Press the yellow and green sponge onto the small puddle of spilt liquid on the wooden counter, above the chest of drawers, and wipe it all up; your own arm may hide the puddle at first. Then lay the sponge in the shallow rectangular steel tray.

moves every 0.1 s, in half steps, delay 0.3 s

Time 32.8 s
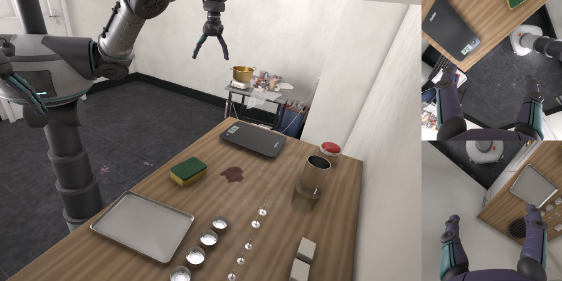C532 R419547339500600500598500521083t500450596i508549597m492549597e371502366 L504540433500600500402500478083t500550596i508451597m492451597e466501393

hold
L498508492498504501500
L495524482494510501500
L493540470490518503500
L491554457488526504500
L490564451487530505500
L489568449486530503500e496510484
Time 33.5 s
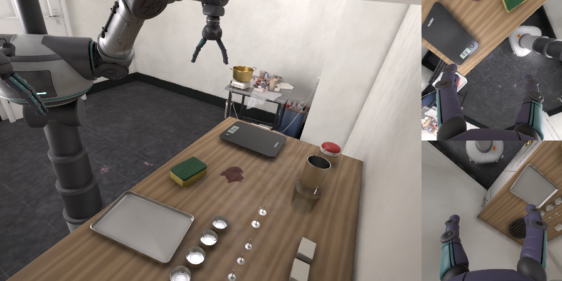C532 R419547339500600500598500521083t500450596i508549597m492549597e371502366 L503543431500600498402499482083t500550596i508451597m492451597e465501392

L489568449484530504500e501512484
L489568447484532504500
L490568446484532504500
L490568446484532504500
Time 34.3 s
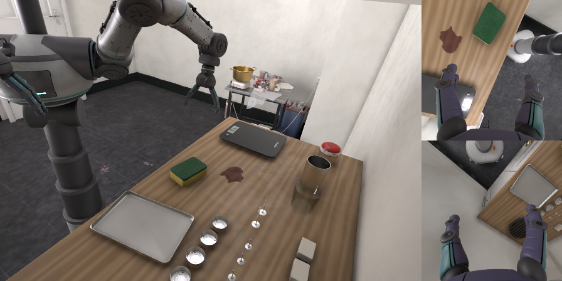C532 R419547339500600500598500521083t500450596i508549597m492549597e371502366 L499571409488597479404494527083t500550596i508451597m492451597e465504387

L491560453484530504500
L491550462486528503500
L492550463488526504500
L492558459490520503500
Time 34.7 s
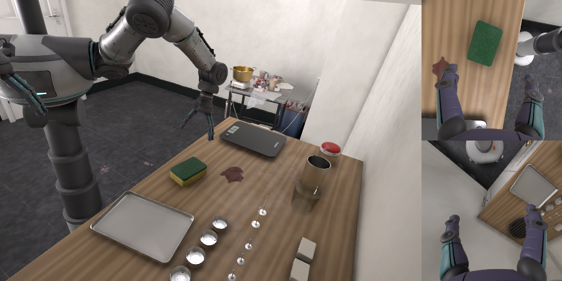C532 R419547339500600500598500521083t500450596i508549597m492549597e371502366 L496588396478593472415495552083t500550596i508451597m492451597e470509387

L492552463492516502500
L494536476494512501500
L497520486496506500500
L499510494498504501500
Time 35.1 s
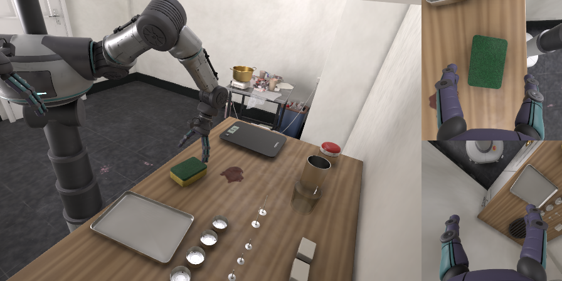C532 R419547339500600500598500521083t500450596i508549597m492549597e371502366 L494600388470590469425498566083t500550596i508451597m492451597e476516387

L501504497
L500502500
hold
hold
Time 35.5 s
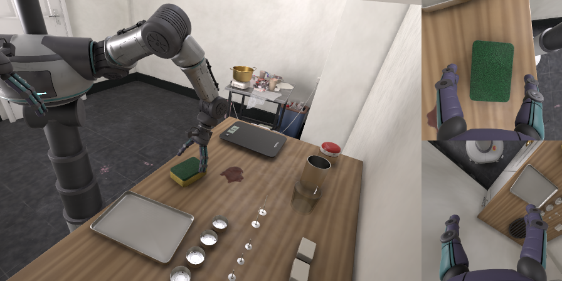C532 R419547339500600500598500521083t500450596i508549597m492549597e371502366 L494604385468589468429500570083t500550596i508451597m492451597e478519387

L500500500
L497512499t500496500i500504500m500504500e502510495
L494524497t500493500i500507500m500507500e506518495
L494528497t500490500i500510500m500510500e510522497
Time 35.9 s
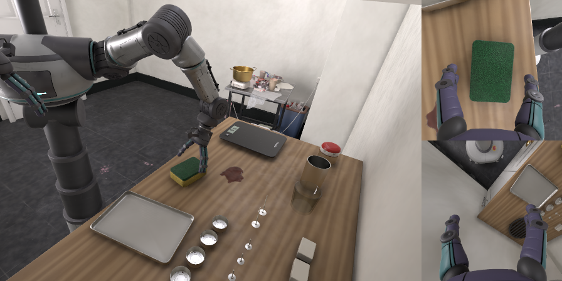C532 R419547339500600500598500521083t500450596i508549597m492549597e371502366 L494604385468589468429500570083t500550596i508451597m492451597e478520387

L497526499t500489500i500511500m500511500
L498518501t500490500i500511500m500511500
L497510499t500492500i500511500m500511500
L500504500t500494500i500504500m500504500
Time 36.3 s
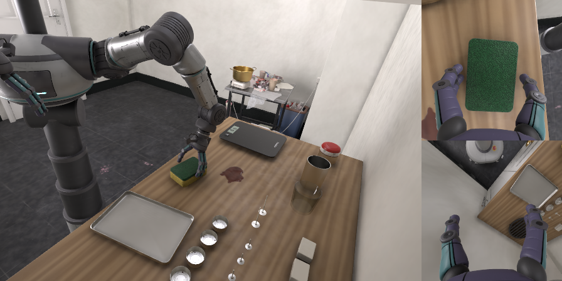C532 R419547339500600500598500521083t500450596i508549597m492549597e371502366 L493609384468589468429500570072t500542596i508459597m492459597e479523386

Lt500494500i500505500m500505500
Lt500494500i500505500m500505500
Lt500498500
L500498500500498500500t500497500
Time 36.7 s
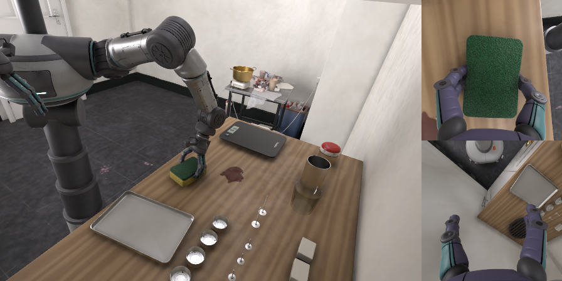C532 R419547339500600500598500521083t500450596i508549597m492549597e371502366 L493611384468589468429500570057t500535596i508466597m492467597e480525386

L504488500500492500500t500496500
L509474500500486500500
L519458502500476500500t500495500
L528450501500470500500t500494500i500505500m500505500
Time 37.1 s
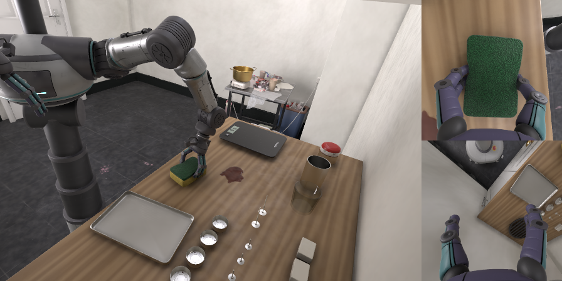C532 R419547339500600500598500521083t500450596i508549597m492549597e371502366 L493611384468589468428500570055t500534596i508468597m492468597e480525386

L531460500499466498500t500487499i500510499m500510499
L530476500499464498500t500482498i500514499m500514499
L523486501500464500500t500482498i500514499m500514499e498496501
L522490502500466500500t500484497i500513498m500513498
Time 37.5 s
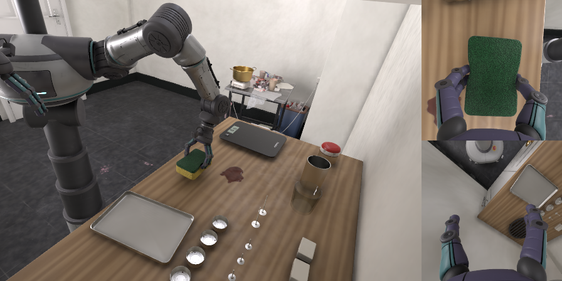C532 R419547339500600500598500521083t500450596i508549597m492549597e371502366 L498602384475589462416500555053t500533596i508469597m492469597e478519387

L521494501500466500500t500488498i500511499
L522496500500464500500t500491499i500508499m500509499
L525498501500464500500t500494499i500506499m500507499
L528500501500464500500t500495500i500504500m500505500
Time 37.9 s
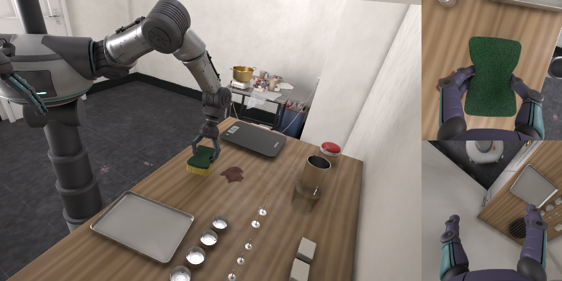C532 R419547339500600500598500521083t500450596i508549597m492549597e371502366 L503599384486589457405500531037t500524596i508476596m492476597e478517388

L527502500500464500500t500496500m500504500
L524504499500466500500t500497500i500503500m500503500
L521506501500466500500e500506496
L521508501500464500500t500496499i500503499e502508495
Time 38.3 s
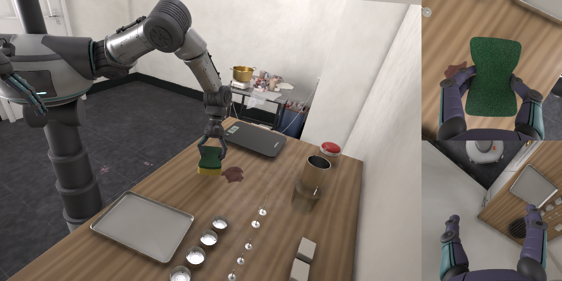C532 R419547339500600500598500521083t500450596i508549597m492549597e371502366 L509599384498589455400500504038t500525596i508477597m492476597e478517389

L527516500499466498500m500504499e508516498
L531528500499470498500t500495499
L528538501500474500500m500504500
L523542501500480500500t500495500i500504500m500504500
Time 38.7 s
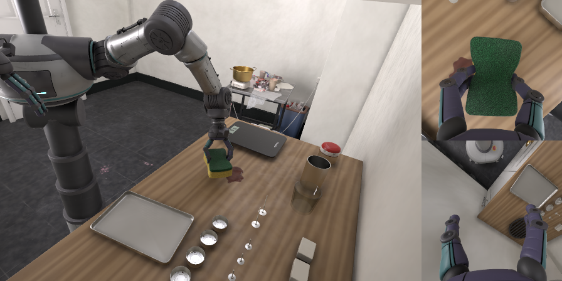C532 R419547339500600500598500521083t500450596i508549597m492549597e371502366 L514600384510589456403500477042t500528596i508475597m492475597e479518389

L516538501500484500500
L511530499500488500500
L506518499i500504500
L503508501500498500500
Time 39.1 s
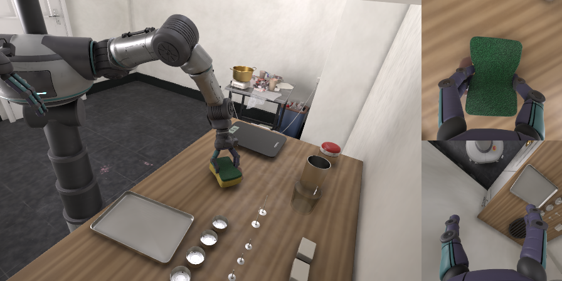C532 R419547339500600500598500521083t500450596i508549597m492549597e371502366 L520609384518589458408500460044t500529596i508474597m492474597e483524390

hold
L500502500
L503502501
L514502506
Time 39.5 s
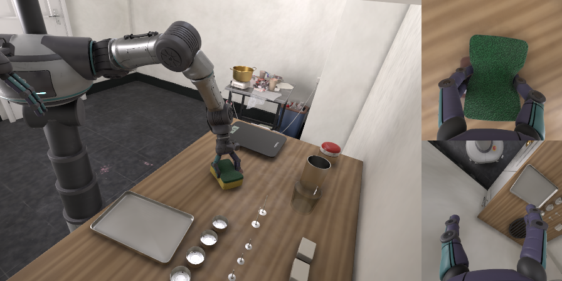C532 R419547339500600500598500521083t500450596i508549597m492549597e371502366 L521612384520589459410500456045t500530596i508474597m492474597e484527390

L530502514
L542502521
L546502523
L543502523
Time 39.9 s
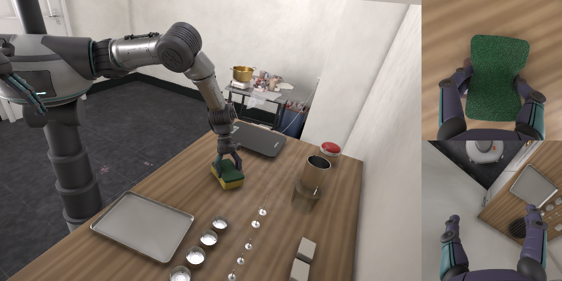C532 R419547339500600500598500521083t500450596i508549597m492549597e371502366 L523612385520589459410500456045t500531596i508474597m492475597e485528391

L535502520
L509502513
L479502504
L463502494e487482484
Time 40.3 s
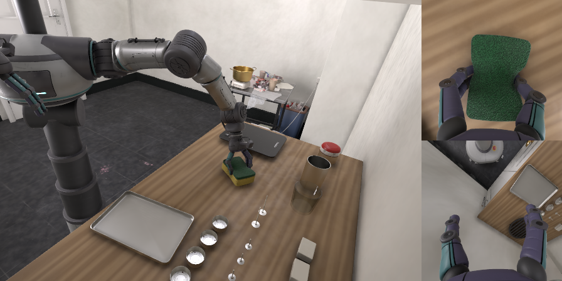C532 R419547339500600500598500521083t500450596i508549597m492549597e371502366 L532612389520589459410500456045t500532596i508475597m492476597e488532395

L457500486
L455500483
L456498480
L460484480500500500500
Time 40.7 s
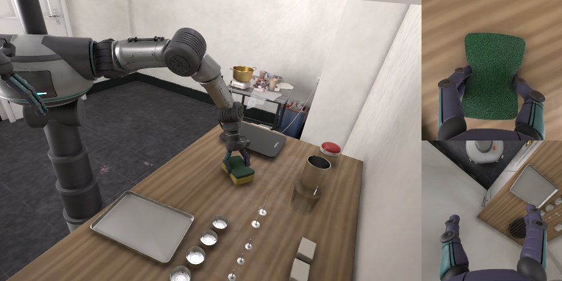C532 R419547339500600500598500521083t500450596i508549597m492549597e371502366 L528612389520589459410500456045t500529596i508472597m492473597e487531394

L465464480500498500500
L468448478
L467440475500494500500
L457454461500484500500
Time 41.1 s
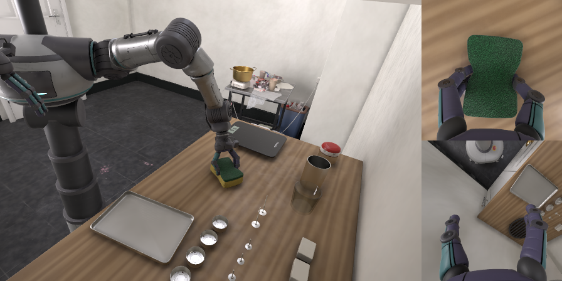C532 R419547339500600500598500521083t500450596i508549597m492549597e371503366 L520609385520589459410500456045t500529596i508473597m492473597e484526391

L446474449500474500500e440466459
L442490444500472500500
L444498448501474502500
L457500461501480502500
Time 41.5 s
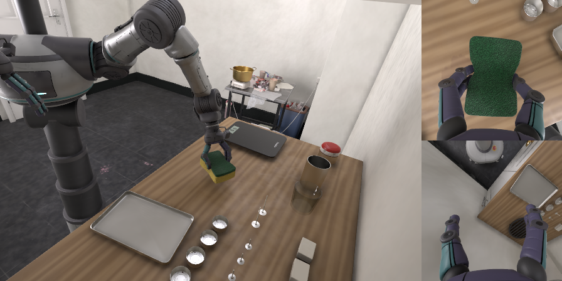C532 R419547339500600500598500521083t500450596i508549597m492549597e371503366 L513600379523589460413500450045t500529597i508473597m492473597e475515387

L474500475500488500500
L486500487500494500500
hold
hold
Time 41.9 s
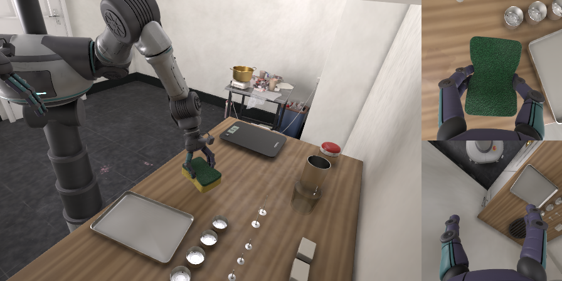C532 R419547339500600500598500521083t500450596i508549597m492549597e371502366 L501599368530589466425500434045t500529597i508473597m492473597e463512378

hold
L487498489500498500500
L471498474500494500500
L453498457500490500500
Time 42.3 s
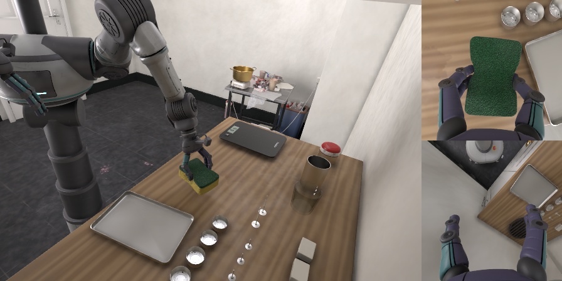C532 R419547339500600500598500521083t500450596i508549597m492549597e371502366 L500599367530589467426500433045t500529597i508473597m492473597e460512377

L438500442500488500500
L428500436500486500500
L427502432499484498500
L430510435499484498500
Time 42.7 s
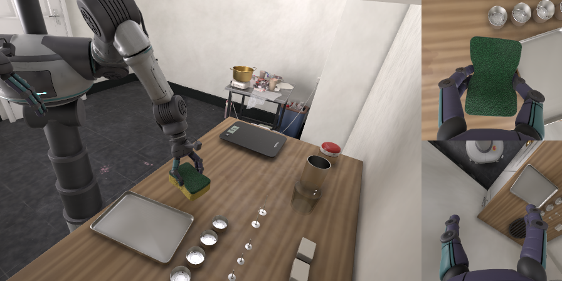C532 R419547339500600500598500521083t500450596i508549597m492549597e371502366 L493598360532589468430500429045t500529597i508473597m492473597e454511374

L438520442498486501500
L453532457499490503500
L466540470500494500500
L476540481500496500500
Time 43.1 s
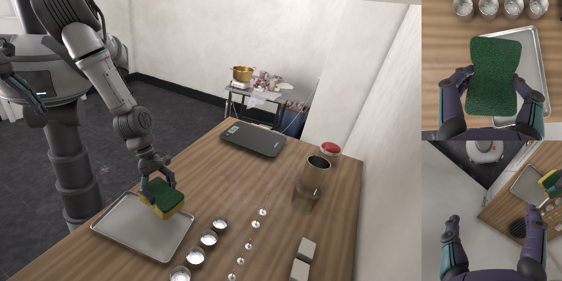C532 R419547339500600500598500521083t500450596i508549597m492549597e371502366 L477600346536589472438500421045t500529597i508473597m492473597e437513369

L485532488
L495518496
hold
L500500500
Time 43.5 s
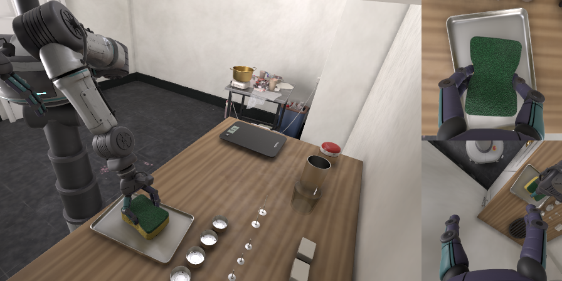C532 R419547339500600500598500521083t500450596i508549597m492549597e371502366 L470608340537589474442500419045t500529597i508473597m492473597e431521365

hold
Lt500495500m500504500
L500496500t500501501i500498501m500498501
L500494500t500512502i500486502m500487502
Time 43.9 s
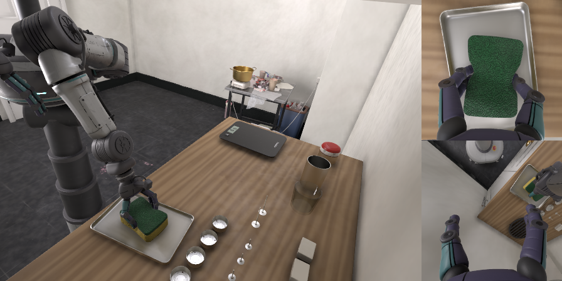C532 R419547339500600500598500521083t500450596i508549597m492549597e371502366 L470610340537589474442500418045t500529596i508473597m492473597e430523364

Lt500519500i500482500m500482500
L501498502t500516499i500481498m500481498
Lt500512497
L498492501t500504498i500494498m500494498
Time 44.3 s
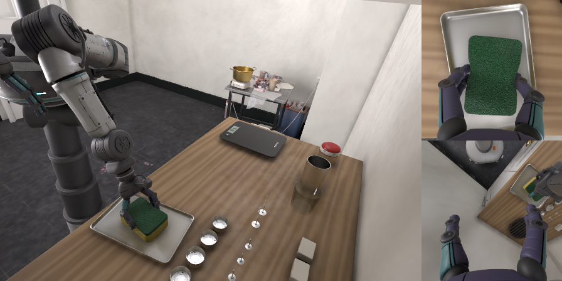C532 R419547339500600500598500521083t500450596i508549597m492549597e371502366 L470609340537589473442500419054t500534597i508469598m492469598e430522364

L491474505
L484454513
L469438523
L456430532
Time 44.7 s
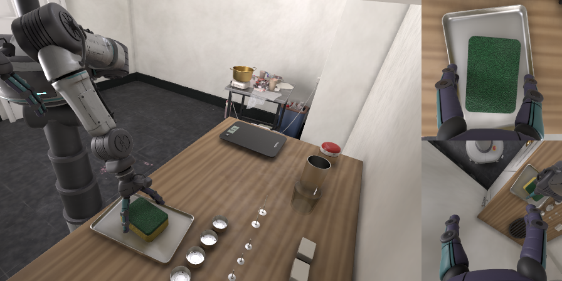C532 R419547339500600500598500521083t500450596i508549597m492549597e371502366 L470608340537589474442500419083t500550596i508451597m492451597e430522364

L447430537
L445438537
L458452531
L471468522
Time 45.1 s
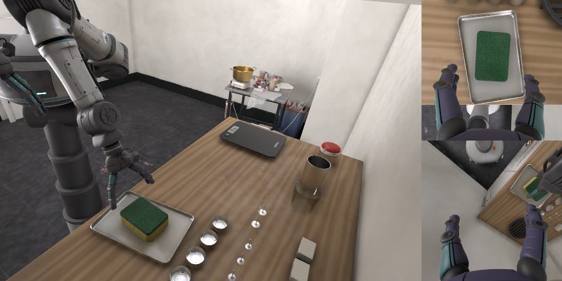C532 R419547339500600500598500521083t500450596i508549597m492549597e371502366 L462594345537589473442500419083t500550596i508451596m492451596e425510372

L485484510
hold
hold
L500500500
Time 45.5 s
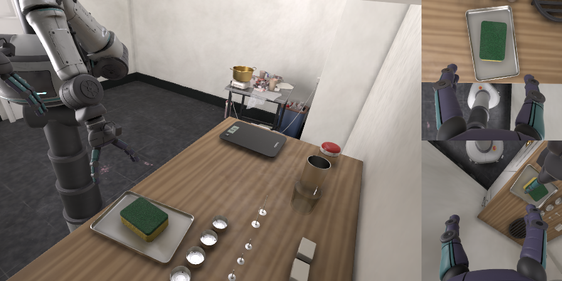C532 R419547339500600500598500521083t500450596i508549597m492549597e371502366 L454585351537589473442500419083t500550596i508451596m492451596e419500384

hold
hold
hold
hold
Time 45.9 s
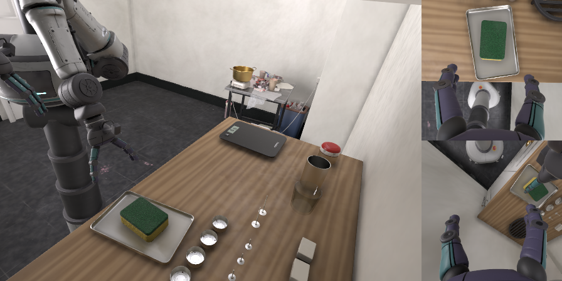C532 R419547339500600500598500521083t500450596i508549597m492549597e371502366 L454585352537589474442500419083t500550596i508451596m492451596e418499384

hold
hold
hold
hold
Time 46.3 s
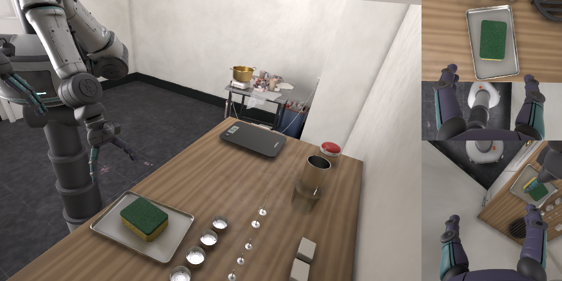C532 R419547339500600500598500521083t500450596i508549597m492549597e371502366 L454585351537589474442500419083t500550596i508451596m492451596e418499384

hold
hold
hold
hold
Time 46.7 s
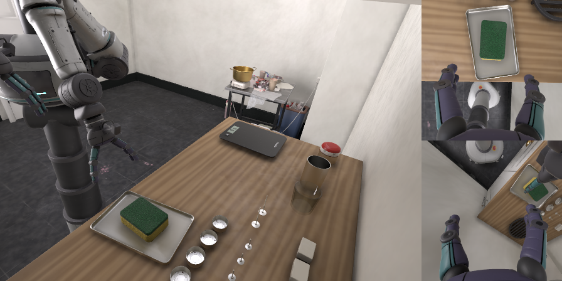C532 R419547339500600500598500521083t500450596i508549597m492549597e371502366 L454585351537589474442500419083t500550596i508451596m492451596e418499384

hold
hold
hold
hold
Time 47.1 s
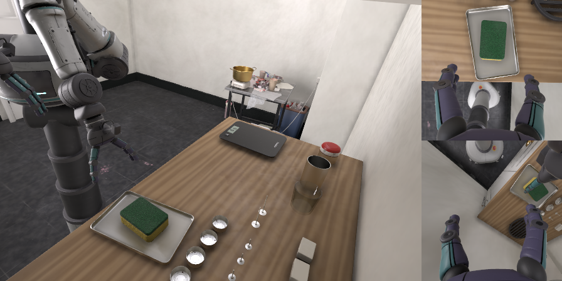C532 R419547339500600500598500521083t500450596i508549597m492549597e371502366 L454585351537589474442500419083t500550596i508451596m492451596e418499384

done
